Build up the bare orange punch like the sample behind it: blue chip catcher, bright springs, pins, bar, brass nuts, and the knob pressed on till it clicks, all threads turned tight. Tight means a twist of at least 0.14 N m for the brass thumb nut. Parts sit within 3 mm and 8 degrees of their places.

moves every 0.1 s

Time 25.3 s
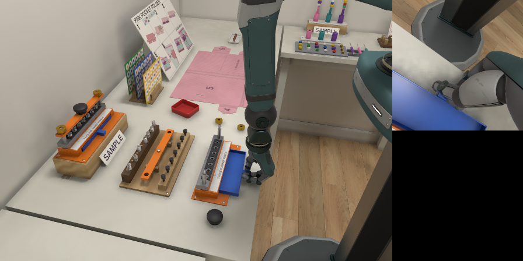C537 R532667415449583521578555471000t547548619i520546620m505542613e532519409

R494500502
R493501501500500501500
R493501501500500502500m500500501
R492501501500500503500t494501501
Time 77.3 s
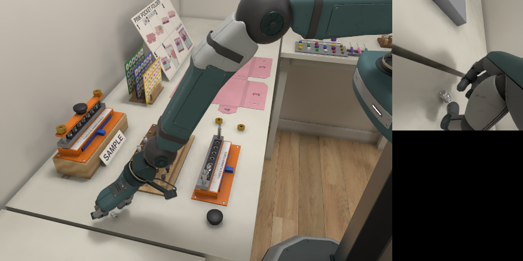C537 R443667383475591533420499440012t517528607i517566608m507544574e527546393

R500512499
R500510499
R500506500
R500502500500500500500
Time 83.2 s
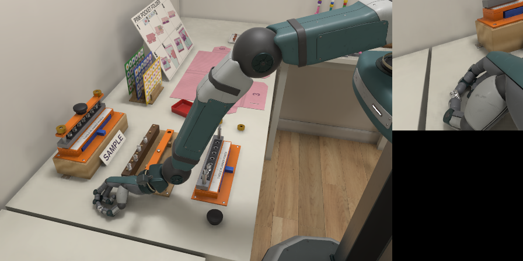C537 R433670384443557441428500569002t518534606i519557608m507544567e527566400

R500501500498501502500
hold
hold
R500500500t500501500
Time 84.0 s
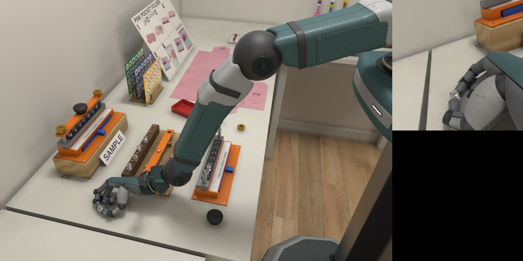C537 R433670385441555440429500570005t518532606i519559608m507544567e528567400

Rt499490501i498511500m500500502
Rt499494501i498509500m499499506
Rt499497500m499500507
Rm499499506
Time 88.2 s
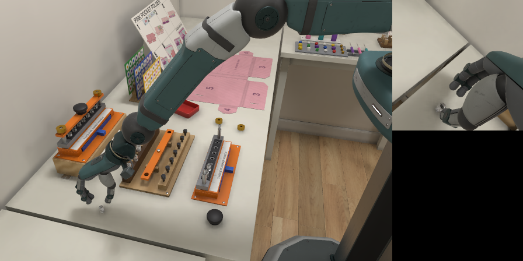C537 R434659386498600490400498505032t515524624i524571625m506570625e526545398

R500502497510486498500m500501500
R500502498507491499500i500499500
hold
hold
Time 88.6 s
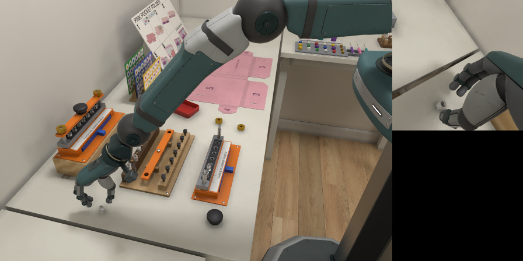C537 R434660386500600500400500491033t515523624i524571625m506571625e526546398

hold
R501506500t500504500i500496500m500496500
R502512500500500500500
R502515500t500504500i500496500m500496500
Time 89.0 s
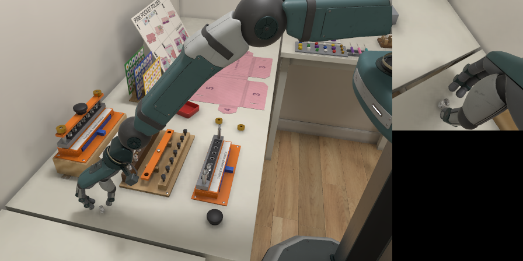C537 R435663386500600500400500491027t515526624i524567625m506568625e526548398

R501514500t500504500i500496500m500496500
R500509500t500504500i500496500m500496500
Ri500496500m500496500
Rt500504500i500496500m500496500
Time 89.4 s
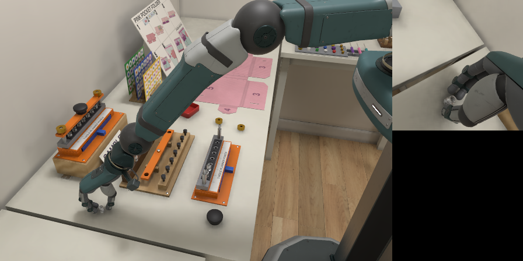C537 R435666386500600500400500491018t515530624i524563625m506563625e526552398

Ri500496500m500496500
Rt500504500i500496500m500496500
Rt500504500i500495500m500496500
Rt500504500i500495500m500496500
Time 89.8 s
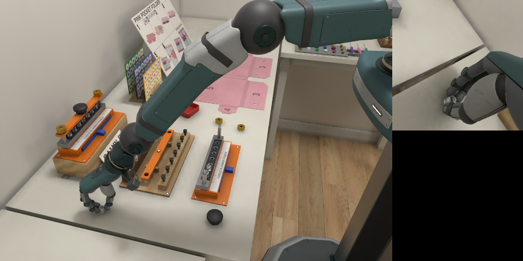C537 R435666386500600500400500491009t515534624i524558625m506558625e526552398

Rt500504500i500495500m500496500
Rt500499500i500498500m500496500
Ri500500499m500495500
Rt500501500i500499500m501500500
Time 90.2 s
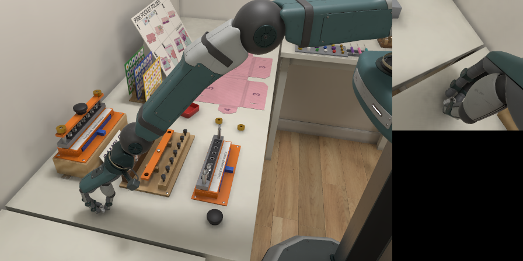C537 R435666386500600500400500491007t515533625i524556625m506554625e526552398

R500498500t500507498i500497499m500500499
R500490500t500509498i499496499
R502479501t500506498m499499499
R507467504500501499500t501506499m500497499
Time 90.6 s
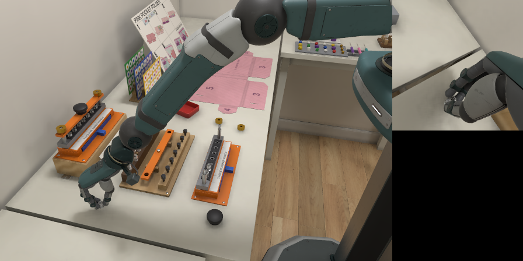C537 R436660386500600500400500491004t515536624i524555625m506556625e526547398

R514461509m500497499
R525466517500503498500i499496499
R536478524500504497500t501507498
R542489528500504496500t501508497i499495498m500497498
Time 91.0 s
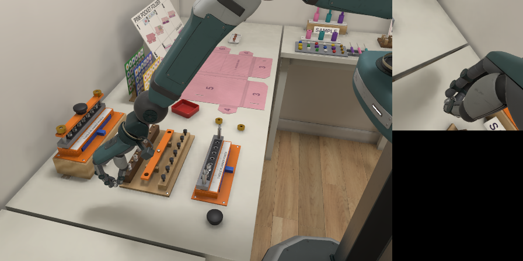C537 R447648394502600500400502496004t515536624i524555626m507555625e529528401

R544497529500505495500
R544500530500505495500
R544501531500505496500
R544500531500506496500
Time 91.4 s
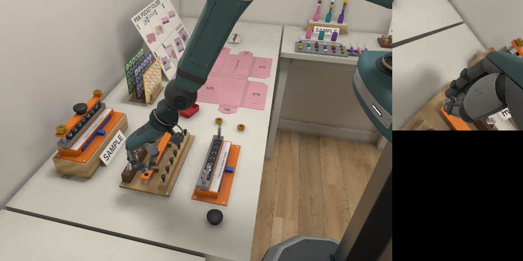C537 R466648406508600500400508503004t515536624i524555625m507555624e533517407

R545500530500506496500
R544500530500507496500
R544501530500507495500
R544502527499507494500
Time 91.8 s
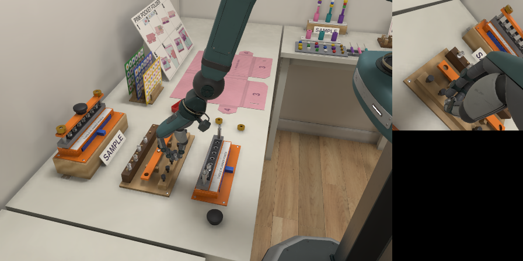C537 R485648418514599498402514513004t515536624i524555625m507555624e537510414

R543503521499506493500
R539506511499504492500
R534508502499501490500
R527509497499500491500
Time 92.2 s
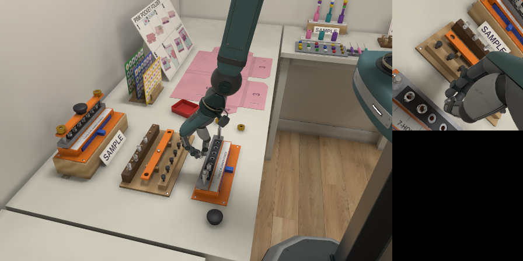C537 R501650421525597495405525517004t515536624i524555625m507555624e539507418

R520507496499500493500
R513504497499500495500
R506502499t502507498m499497499
hold
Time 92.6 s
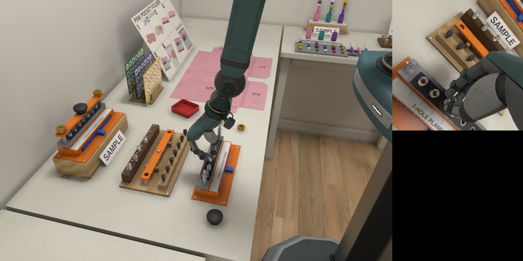C537 R506652420530595494406531517004t515536624i524555625m506555625e539508418

R500500500
hold
hold
R502504500
R503508500
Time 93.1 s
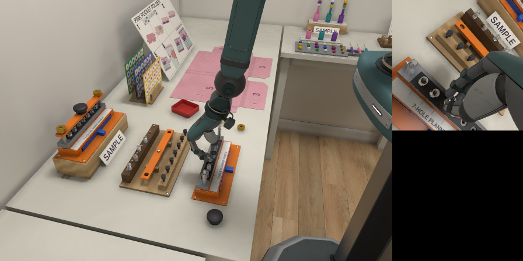C537 R506653420530595494406531517004t515536624i524555625m506555625e538508418

R501508500
R498505500
R498502500501500503500
R499501500501500507500
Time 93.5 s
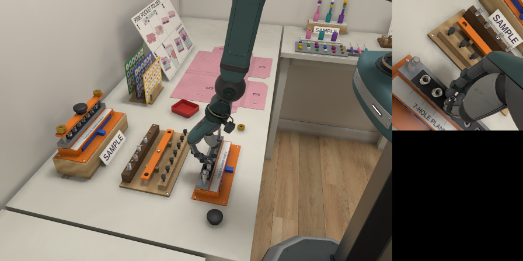C537 R506655420529596495406529517004t515536624i524555625m506555625e537510418

R503501500502500513500
R505501500503500517500
R506501499503500517500
R506501499503500515500
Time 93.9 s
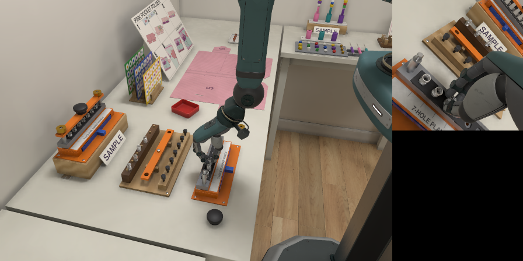C537 R507655420509600498402509518004t516536624i524555625m506554624e536512419

R504501499502500509500
hold
R500501500500500501500
hold
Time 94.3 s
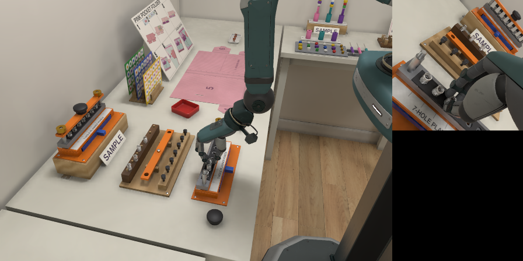C537 R507655420500600500402500518004t516536624i524555625m506554624e535515419

hold
Rt501506499i499496499m500499500
Rt500502500i500499500
R500500500t500499500i500501500m500501500
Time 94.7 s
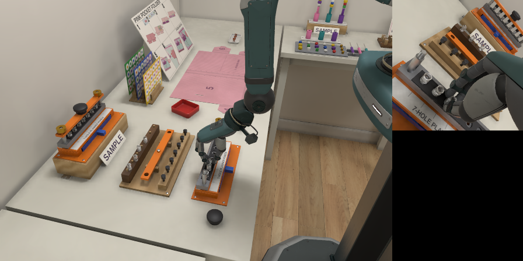C537 R507655420500600500402500518004t515535624i524555625m506555625e535515419

Rt500497500i500503500m500503500
Rt500495500i500505500m500505500
Rt500486500i500517500m500517500
Rt500490500i500514500m500514500
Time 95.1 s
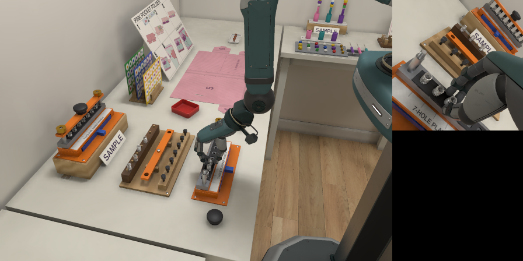C537 R507655420500600500402500518017t515529625i524562626m506561625e535515419

Ri500509500
hold
hold
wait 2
R500498500
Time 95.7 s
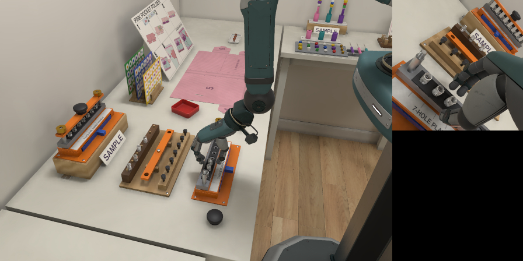C537 R507655420500600500402500518033t515523624i524571626m506571625e535515419

R499491501
R495484502
R481485506
R465491511500501500500
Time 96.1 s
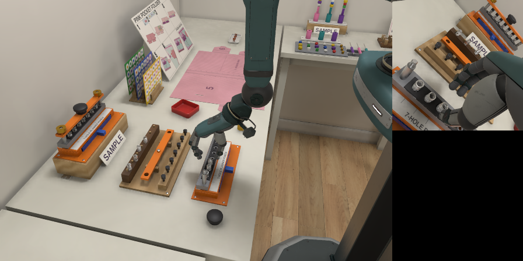C537 R504650421500600500402500518033t515523624i524571626m506571625e537510419

R455496517500502500500
R454498520500503500500
R456499523500503500500
R458500525500503500500
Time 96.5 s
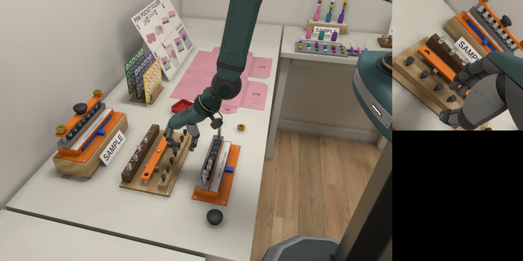C537 R485649429500600500402500522033t515523624i524571626m506571625e537512421

R460501527500503500500
R460501527500503501500
R460501527500503501500
R461501527500503501500
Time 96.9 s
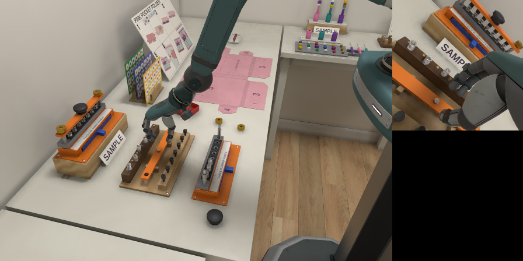C537 R468650440501600500403501526033t515523624i524571626m506571625e535519426

R467500523
R475500517500502501500
R487500510
R496500504
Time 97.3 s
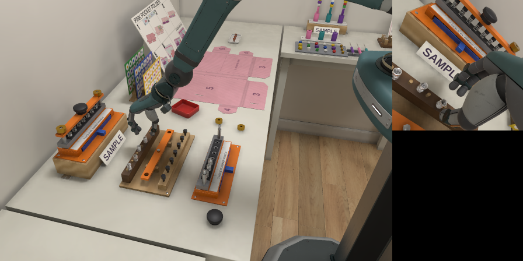C537 R457650447500600500404500529033t515523624i524571626m506571625e533525428

hold
hold
R500506499t500506500i500494500m500496501
R500512498500499500500
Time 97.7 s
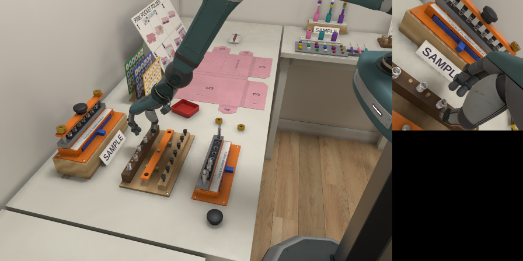C537 R457652447500600500404500529028t515525625i524568626m506570625e533525428

R501515498t500506500i500494500m500496500
R501513499t500505500i500494500m500494500
R500508499t500504500i500494500m500494500
Rt500504500i500494500
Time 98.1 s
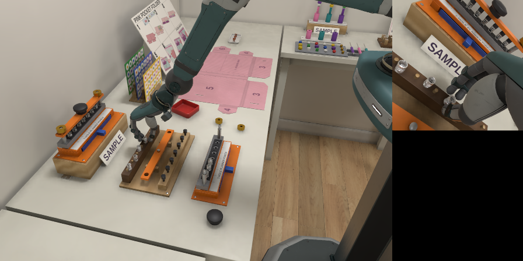C537 R457656446500600500404500528015t515531625i524560626m506563626e532530428

R500500500t500504500i500494500m500494500
Rt500505500i500494500m500494500
Rt500505500i500493500m500494500
Rt500503500m500494500
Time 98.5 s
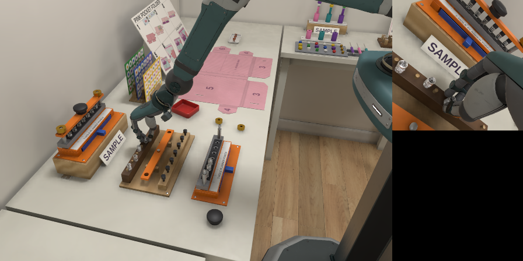C537 R457656446500600500404500528006t515535625i525555627m506556626e532530428

Rt500500499i499499499m500494500
Rt500504499i499496499m500499499
Rt501509498i498494498m500498498
Rt501511497m500497497
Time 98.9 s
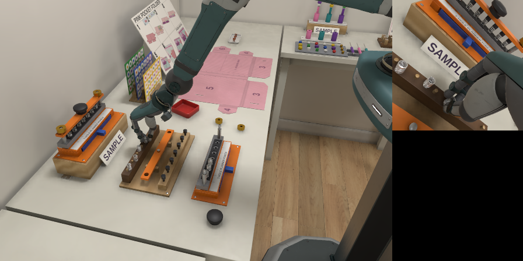C537 R457656446500600500404500528004t515536625i524553626m506555626e532530428

Rt501508498m500498498
R500499500i499495498m500497498
R500491500
R503483499500500499500t502506498
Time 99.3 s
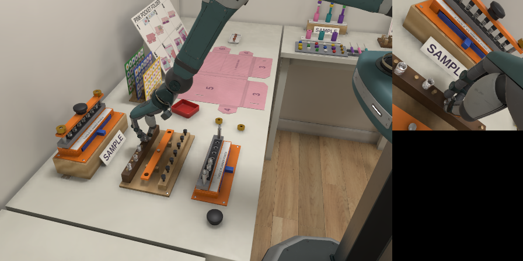C537 R457654446500600500404500528003t514536625i525553626m506555625e532528428

R517482492499499498500
R532488485499499496500
R542494481499499495500
R546498479498498494500t502508498
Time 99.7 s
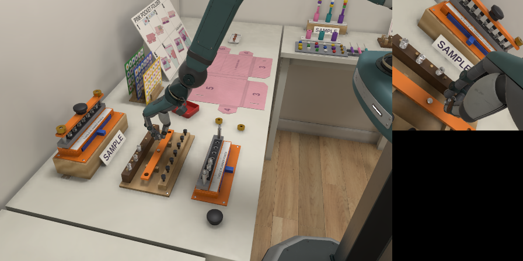C537 R471649440505600499404506527003t515536624i525553626m506555625e535518426

R547500478498498494500t502509498i498494498m500497499
R546501479498498493500
R544502481498499492500
R542503483498499492500
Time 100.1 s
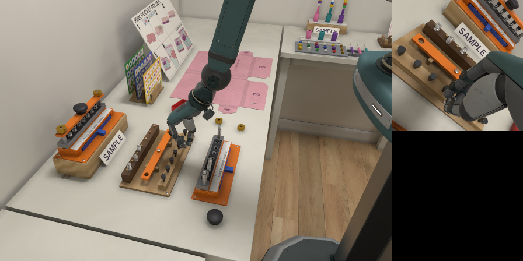C537 R491650432515599496404515524003t515536625i525553626m507555625e538510424

R539504485498499491500t503509497
R535505488497499490500t503508498
R528504491498500491500
R521503494498500493500t502506498i498495498
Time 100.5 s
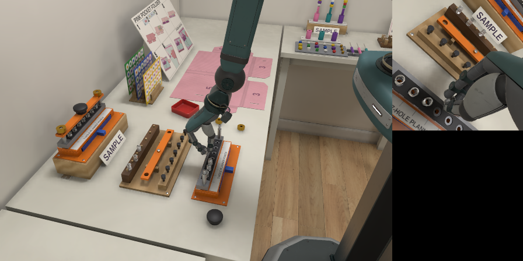C537 R505651427527596493407528523003t515536625i525553626m507555625e539508422

R512502496499500495500
R506502498t502507498m500498499
hold
hold
hold
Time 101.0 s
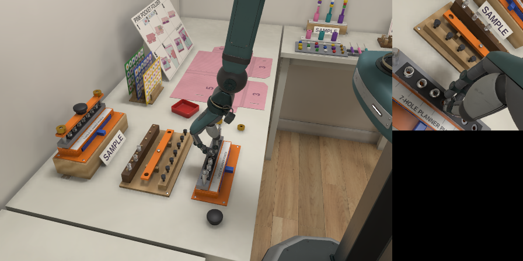C537 R507652426530595493408531523004t515536625i524553626m507555625e539508422

R501504499
R502508498
R500508499500499500500
R497505500
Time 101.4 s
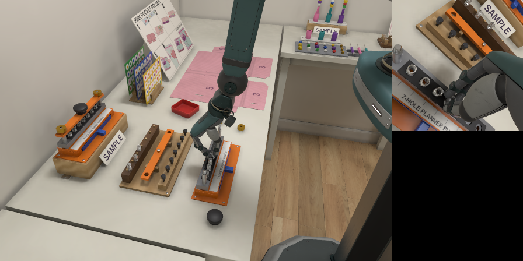C537 R508654426530595493407531522004t515536625i524554626m507555625e538510422

R498502500501500503500
R500501500502500507500
R502501500503500513500
R504501499504500516500
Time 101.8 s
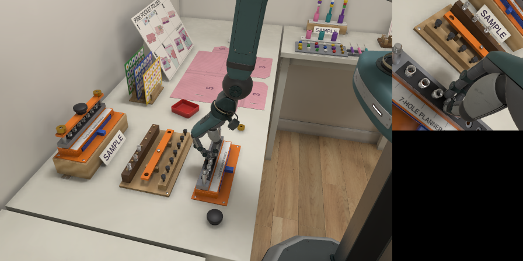C537 R507655426521598495405521522004t515535625i524553626m507555625e538511422

R506501499504500517500t503509497
R506501499503500515500t503510497m499497499
R504501499502500510500i499494498
hold
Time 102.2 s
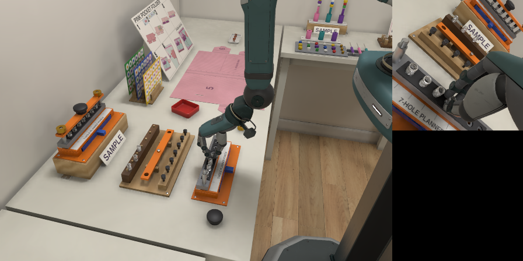C537 R508655426501600500403501523003t515536624i524554626m506555625e536514423

Rt502508498i499494498m500498499
Rt502507498i498495498
Rt501505499i499497499m500499500
Rt501502500i500499500
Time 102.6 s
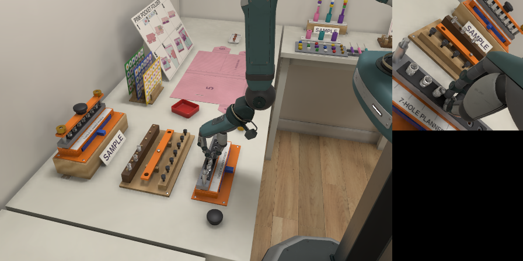C537 R508655426500600500403500523003t515536625i525553626m506555625e536515423

Rt500499500i500501500m500501500
Rt500497500i500503500m500503500
Rt500495500i500506500m500505500
Rt500485499i500516499m500517500
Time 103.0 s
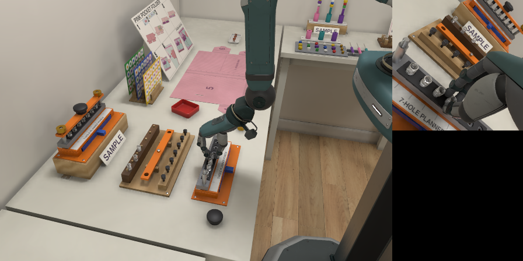C537 R509655426500600500403500523009t515533625i525556626m506557625e536515423

Rt500489499i500516499m500514500
Ri499511499m500509500
Rt500499500
Ri499500500
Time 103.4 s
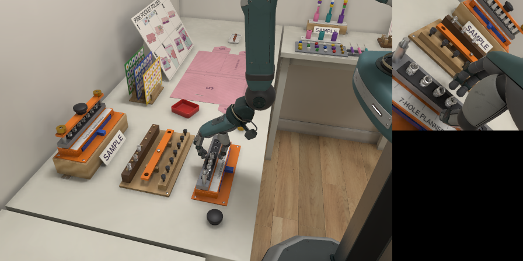C537 R509655426500600500403500523033t515522624i524571625m506571625e536515423

hold
hold
R500498500
R499490501
R495484502
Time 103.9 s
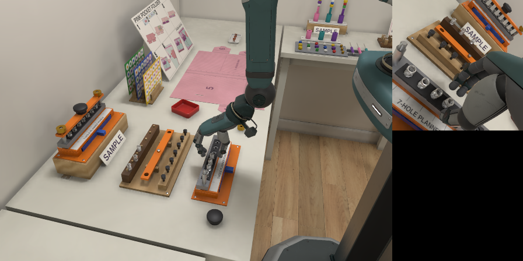C537 R508653426500600500403500523033t515523624i524571625m506571625e537513423

R481485505
R465491509
R455496511
R452499511
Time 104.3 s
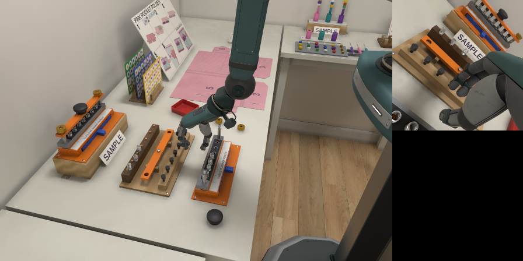C537 R493650429500600500403500523033t515523624i524571625m506571625e538510422

R452500510
R452500509
R453500509
R453500509
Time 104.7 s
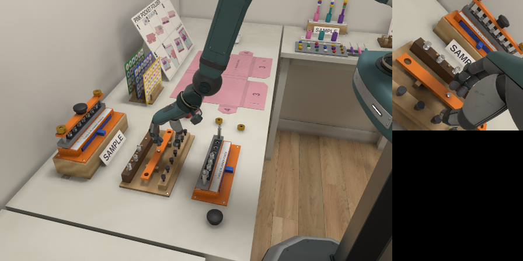C537 R473650433501600500403501523033t515523624i524571625m506571625e536515423

R454501509
R455501508
R462501507
R471500506
